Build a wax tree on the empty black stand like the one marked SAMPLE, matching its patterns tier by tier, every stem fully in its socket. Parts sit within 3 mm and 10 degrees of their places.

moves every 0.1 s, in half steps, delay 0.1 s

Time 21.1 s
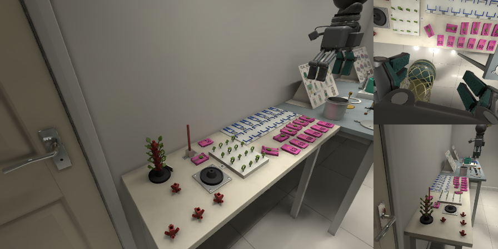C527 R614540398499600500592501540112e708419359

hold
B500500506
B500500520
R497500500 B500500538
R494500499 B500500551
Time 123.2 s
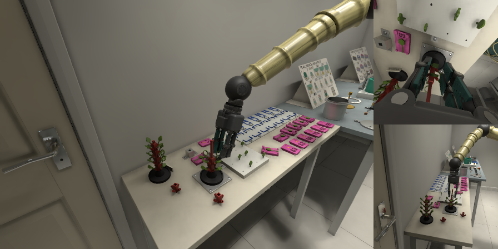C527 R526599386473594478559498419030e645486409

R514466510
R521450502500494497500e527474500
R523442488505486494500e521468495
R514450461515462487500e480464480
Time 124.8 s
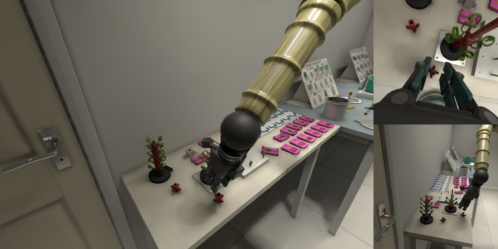C527 R517606354483594529586499552030e607472380

R502512499
R502504499
hold
hold
hold
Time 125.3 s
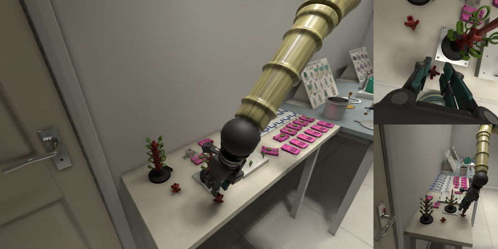C527 R517608354483594529586499552030e606474379

hold
R500510500
R500518500
R500524500
R500524500501500502500
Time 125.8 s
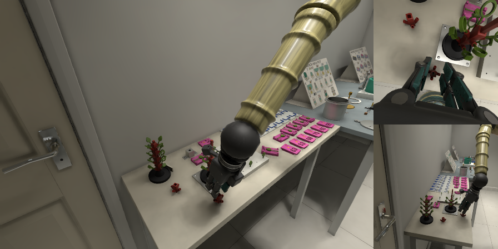C527 R517611354483594529586499552030e605475379

R500518500
R500512500
hold
R502502499500500500470
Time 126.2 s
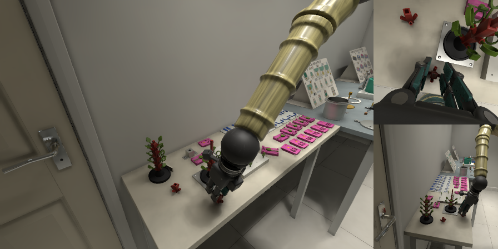C527 R518615354482594530586500552030e603478379

hold
R499500498
Re503508508
R500500500
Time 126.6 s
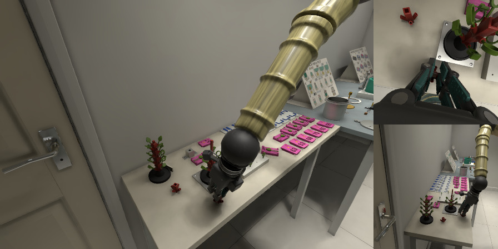C527 R517615354482594530586500552014e603478379

R501496502
R500490500
R499474498
R500456500
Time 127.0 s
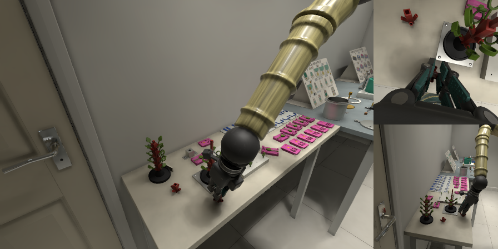C527 R517613354482594530586500552014e604478380

R500436503500494500500
R499420506500480500500e544454513
R499412508499454498500e567456531
R497410512499432498500e581466545
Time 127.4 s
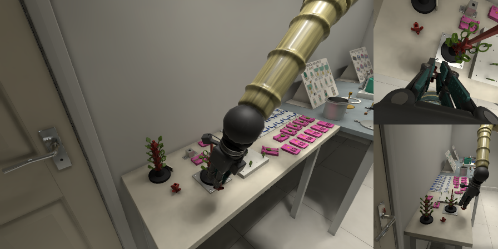C527 R517596355477594526575500566014e614467382

R498418514497426500500e582480549
R495428513498428501500e578496550
R493432515500430500500e572510552
R496436518500432500500e570536560
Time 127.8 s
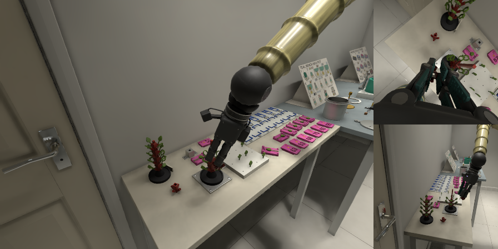C527 R516581358468594512535500594014e627464390

R495440521497434500500e563550561
R494444526499436498500e552554552
R492448533500436500500e540554542
R490452537500436500500e531556537
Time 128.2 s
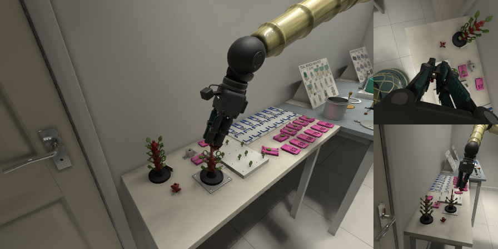C527 R515567363466594495486500599014e640473402

R488464548498440501500e519558530
R484488563498448501500e505562524
R483514559500462500500e494556516
R490532537e493540510
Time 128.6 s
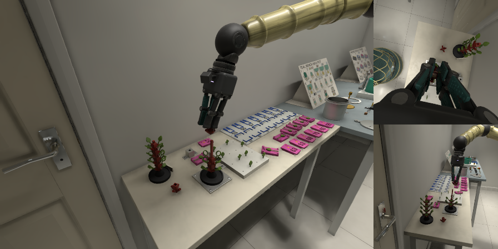C527 R513561375471594481447500585014e645485409

R496534515502496499500
R500520503
R500510500
hold
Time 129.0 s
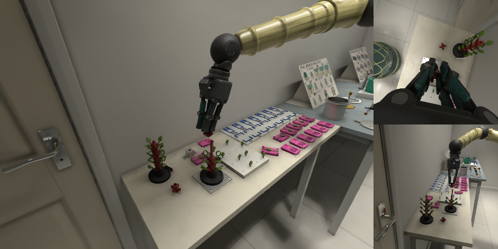C527 R512567378472594480443500582014e644491410

hold
hold
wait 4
R508504497500500503500
R515510497
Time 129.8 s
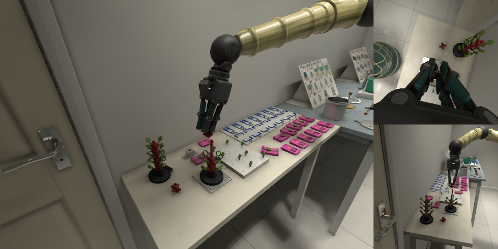C527 R512567378472594480443500582014e644491410

R516510498
R510506500500502500500
R503506498
R500506497
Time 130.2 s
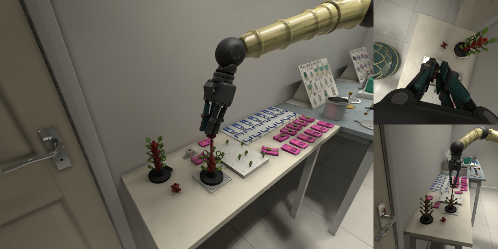C527 R515569378471594481444500583014e647492411

R500508500
R500510500
R499510498
R499508498
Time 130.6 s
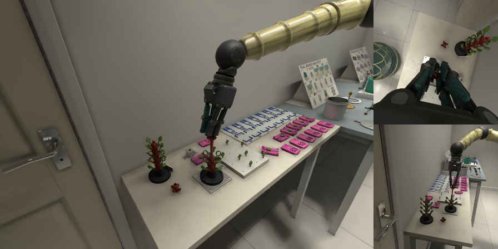C527 R515571378471594481444500583014e646492411

hold
R500502500
hold
hold
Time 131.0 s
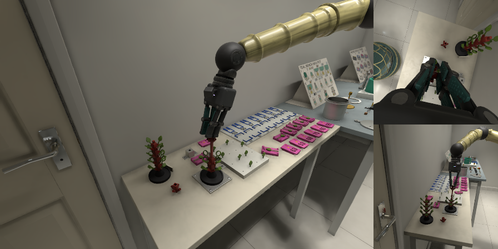C527 R515572378471594481444500583014e646493411

R500508497
R502518499
R500532500e495522503
R498544501e493530505
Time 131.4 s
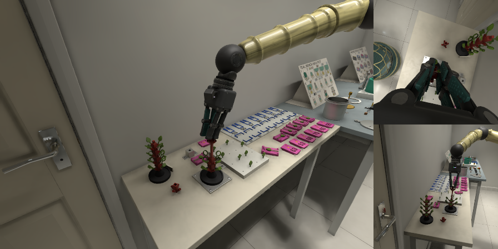C527 R515575378471594481444500583014e646495412

R498550501
R500550500
R499538498
R499528498
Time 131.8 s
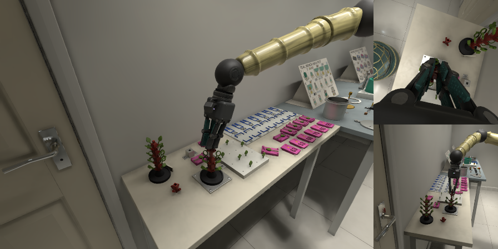C527 R515586378471594480444500583014e644500412

R500518500
R501508502500500500516
R501502502
R500500500
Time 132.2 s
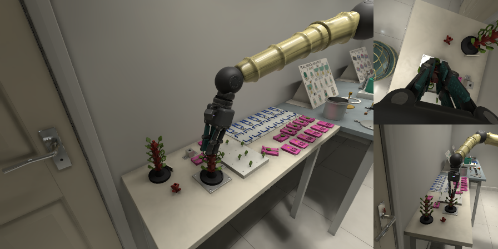C527 R515589378471594480444500583014e643501412

hold
hold
hold
R500496500
R503492500e504502502
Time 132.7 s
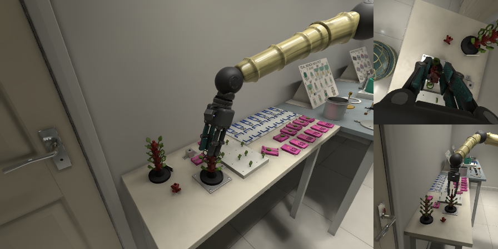C527 R515589378471594480444500583030e643501412

R508478504e513500505
R513464508e518488504
R518446512500496500500
R527440513500488500500
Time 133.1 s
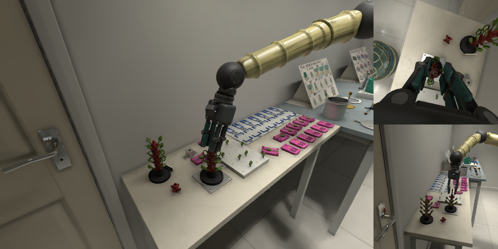C527 R516585379471594481444500583030e646499413

R546454523500464500500e545502515
R562478535499436498500e547534521
R565506539499422498500e536548519
R562524535499416498500e522548514
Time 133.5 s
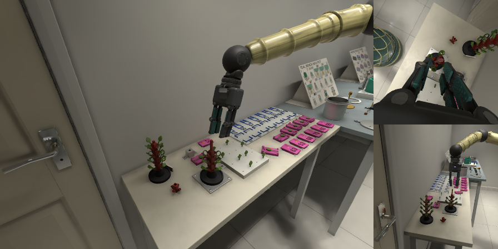C527 R526575384477594474424499565030e655499416

R558538530499412498500e504552509
R555548529499408498500e493546505
R551560530502406499500e484546502
R546568526502406499500e476540497
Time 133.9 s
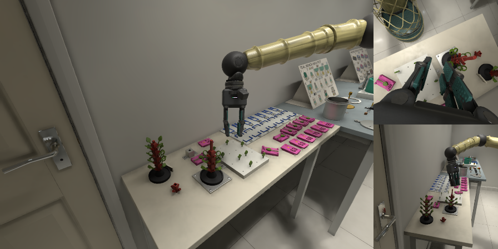C527 R539582391498594465400499504030e658510418

R538572519500418497500e475536496
R530574515500440497500e483536497
R519566509500466500500e489530498
R510554503500486500500e493528500
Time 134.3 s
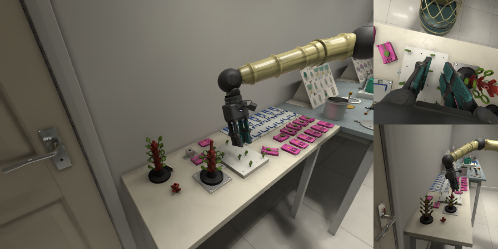C527 R548597396518594470414500448030e654518418

R503534500
R500516500
R502512499502500499500
hold
